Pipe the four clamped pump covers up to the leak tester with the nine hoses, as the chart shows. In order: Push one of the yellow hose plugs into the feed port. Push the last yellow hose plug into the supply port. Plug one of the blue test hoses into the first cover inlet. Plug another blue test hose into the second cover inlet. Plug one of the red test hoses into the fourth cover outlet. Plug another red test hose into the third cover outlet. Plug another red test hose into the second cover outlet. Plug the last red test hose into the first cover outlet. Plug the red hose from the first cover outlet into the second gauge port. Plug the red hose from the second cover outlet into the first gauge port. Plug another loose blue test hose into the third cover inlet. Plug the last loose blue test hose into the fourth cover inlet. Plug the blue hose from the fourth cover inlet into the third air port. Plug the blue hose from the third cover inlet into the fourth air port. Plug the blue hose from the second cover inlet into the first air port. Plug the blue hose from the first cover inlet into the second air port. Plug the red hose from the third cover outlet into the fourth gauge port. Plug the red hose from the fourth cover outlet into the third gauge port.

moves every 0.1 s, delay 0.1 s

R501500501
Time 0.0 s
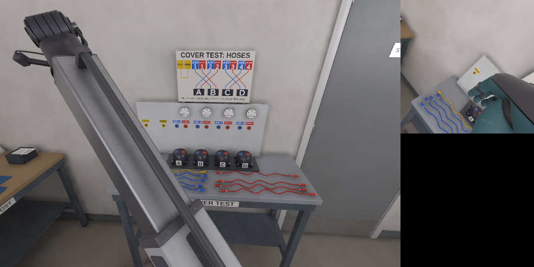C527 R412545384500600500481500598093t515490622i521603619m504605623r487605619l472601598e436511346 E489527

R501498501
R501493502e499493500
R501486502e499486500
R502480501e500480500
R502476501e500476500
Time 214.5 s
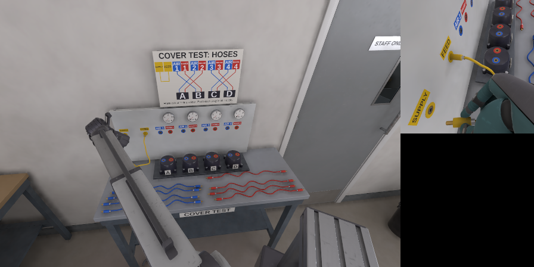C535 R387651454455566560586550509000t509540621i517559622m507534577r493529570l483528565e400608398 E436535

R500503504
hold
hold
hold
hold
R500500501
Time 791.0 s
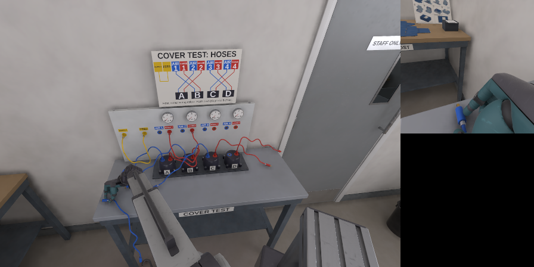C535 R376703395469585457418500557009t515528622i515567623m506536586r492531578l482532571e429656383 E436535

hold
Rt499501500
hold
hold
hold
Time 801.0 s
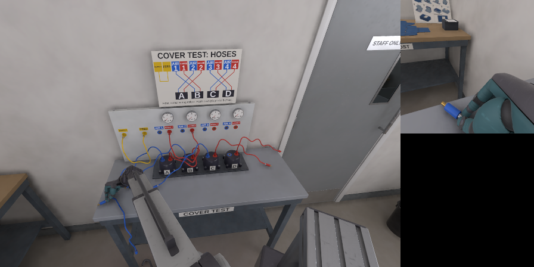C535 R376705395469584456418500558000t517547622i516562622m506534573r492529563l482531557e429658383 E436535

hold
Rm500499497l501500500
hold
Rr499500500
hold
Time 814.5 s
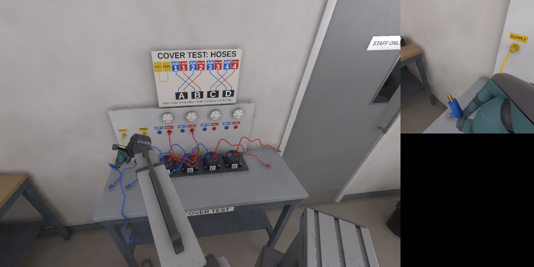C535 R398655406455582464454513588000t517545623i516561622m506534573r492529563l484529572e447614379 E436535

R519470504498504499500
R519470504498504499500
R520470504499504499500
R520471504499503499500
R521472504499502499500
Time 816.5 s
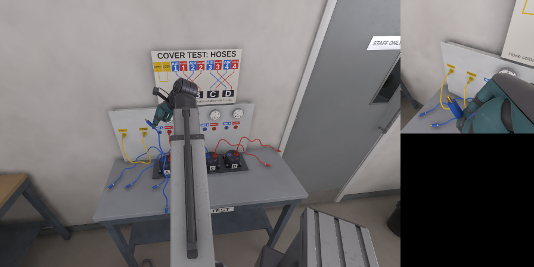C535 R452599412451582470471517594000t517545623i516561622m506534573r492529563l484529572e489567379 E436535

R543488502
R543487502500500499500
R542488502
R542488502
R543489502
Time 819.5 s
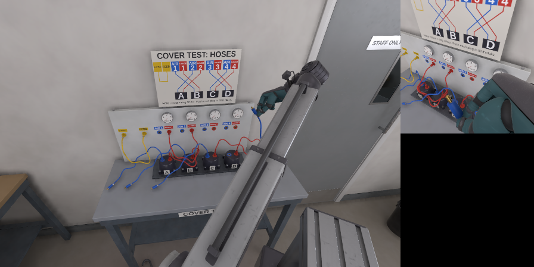C535 R560588416450581470472517594000t517545623i516561622m506534573r492529563l484529572e581555388 E436535

hold
hold
R497498499
hold
hold
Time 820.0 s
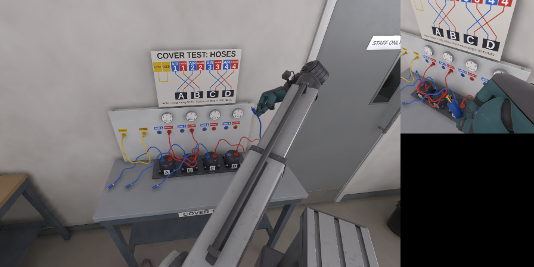C535 R560588416451582470472517594000t517545623i516561622m506534573r492529563l484529572e581554387 E436535

hold
hold
hold
hold
hold
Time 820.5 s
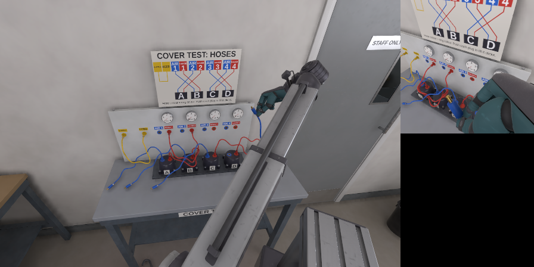C535 R560588416451582470472517594000t517545623i516561622m506534573r492529563l484529572e581554387 E436535

hold
hold
hold
hold
hold
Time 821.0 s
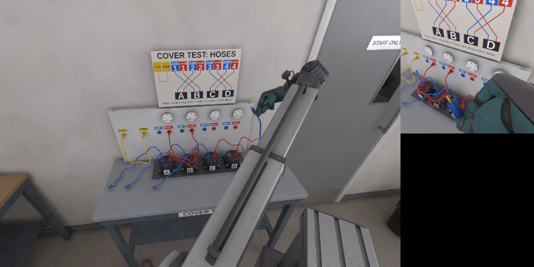C535 R560588416451582470472517594000t517545623i516561622m506534573r492529563l484529572e581554387 E436535

hold
hold
hold
hold
hold
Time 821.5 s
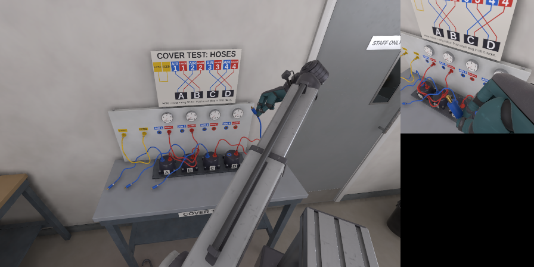C535 R560588416451582470472517594000t517545623i516561622m506534573r492529563l484529572e581554387 E436535

hold
hold
hold
hold
hold
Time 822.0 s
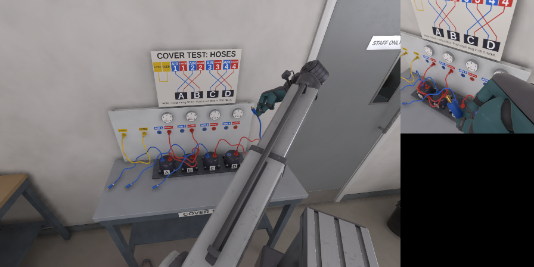C535 R560588416451582470472517594000t517545623i516561622m506534573r492529563l484529572e581554387 E436535

hold
hold
hold
hold
hold
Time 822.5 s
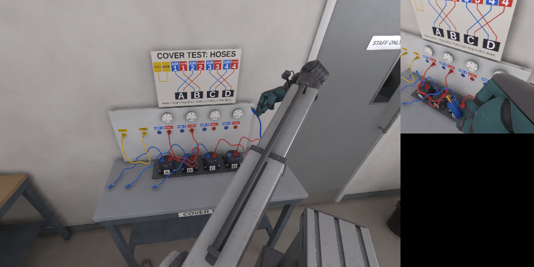C535 R560588416451582470472517594000t517545623i516561622m506534573r492529563l484529572e581554387 E436535

hold
hold
hold
hold
hold
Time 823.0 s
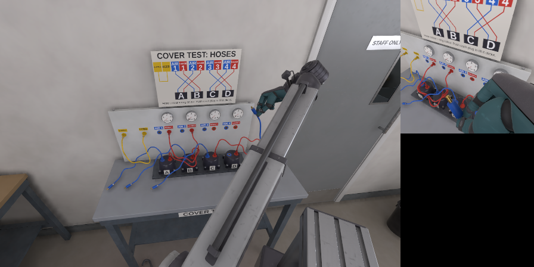C535 R560588416451582470472517594000t517545623i516561622m506534573r492529563l484529572e581554387 E436535

hold
R502499503
R507498506501501500500
R511498510501502500500
R514498513501502500500
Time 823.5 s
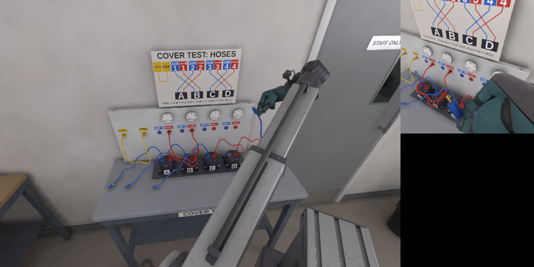C535 R561587417450582471472517594000t517545623i516561622m506534573r492529563l484529572e583554388 E436535

R517498516501503500500
R517498517502503500500
R513500518502502500500
R507502518
R499504516
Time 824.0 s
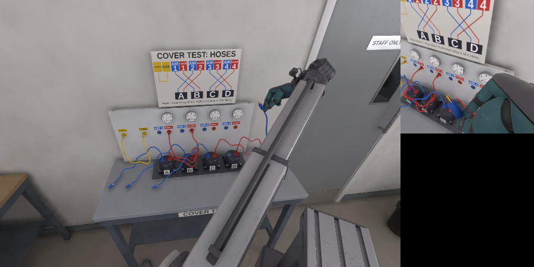C535 R570587426449582475476515596000t517545623i516561622m506534573r492529563l484529572e590554394 E436535

R492505512
R486507509501499500500
R483508506501498500500
R479510503
R475511500500499500500
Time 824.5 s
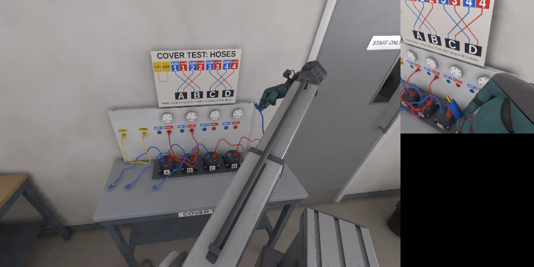C535 R566591432449582475474514596000t517545623i516561622m506534573r492529563l484529572e588557400 E436535

R472512498500499500500
R471512496500499500500
R471513496500498500500l500500499
R470514496
R470515496501498500500
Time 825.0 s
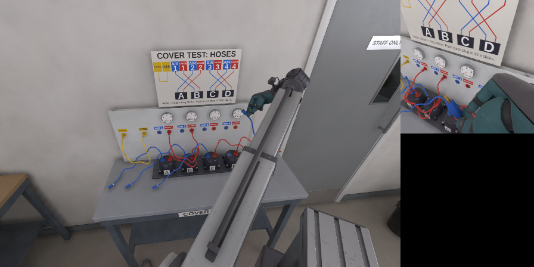C535 R553597431449582473472514595000t517545623i516561622m506534573r492529563l483529572e576563399 E436535

R469516495501498500500
R467518494501497500500
R465520494501497500500
R465520494501497500500
R464520494501497500500
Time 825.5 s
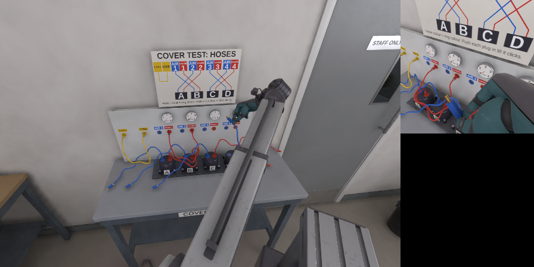C535 R538606429450582472468513594000t517545623i516561622m506534573r492529563l483529572e561573397 E436535

R465520495501497500500
R465521495501497501500
R465521494501497501500
R466522494501497500500
R467524495501497500500
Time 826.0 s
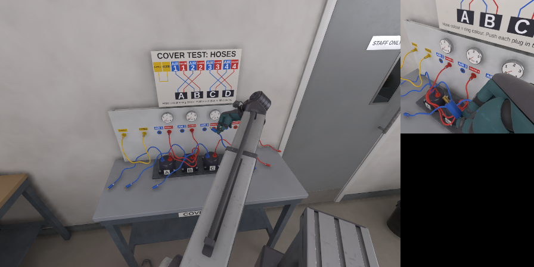C535 R521617427451582471463511592000t517545623i516561622m506534573r492529563l483529572e546583394 E436535

R469526495
R469526495501498500500
R469526494501498500500
R470526495501498500500
R471525495500498500500
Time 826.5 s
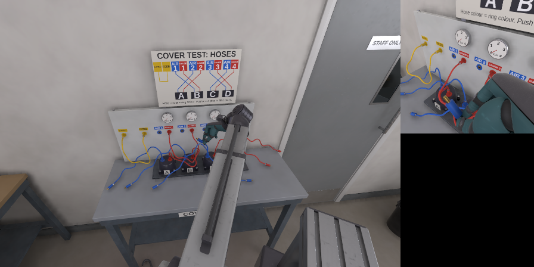C535 R502632423453583470458509590000t517545623i516561622m506534573r492529563l483529572e533595391 E436535

R475521496500498500500
R478518497
R482515497501499500500
R486512497
R492506499500499500500
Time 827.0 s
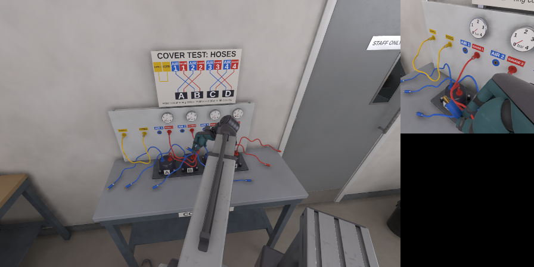C535 R491643422453583469456509589000t517545623i516561622m506534573r492529563l483529572e523605389 E436535

hold
hold
hold
R494505498
R489512497
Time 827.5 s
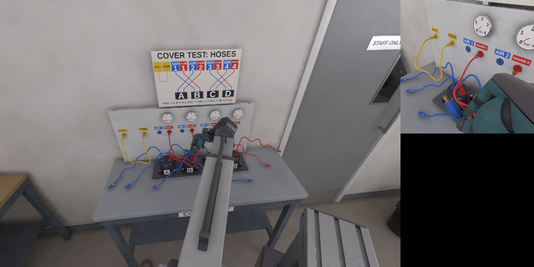C535 R489645421454583468455509589000t517545623i516561622m506534573r492529563l483529572e521606389 E436535

R485519495500499500500
R482523494500498501500
R480525494
R479527493500498500500
R479528493
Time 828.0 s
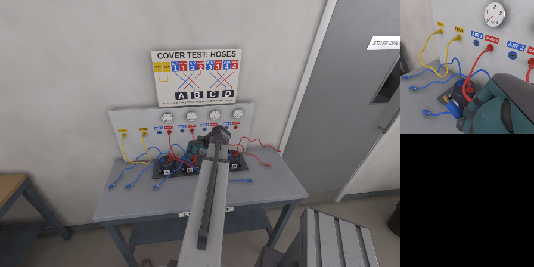C535 R481655419453582467453508588000t517545623i516561622m506534573r492529563l483529572e515615387 E436535

R479527494501499499500
R479527493501498499500
R480527493500498500500
R482526494500498500500
R483526494
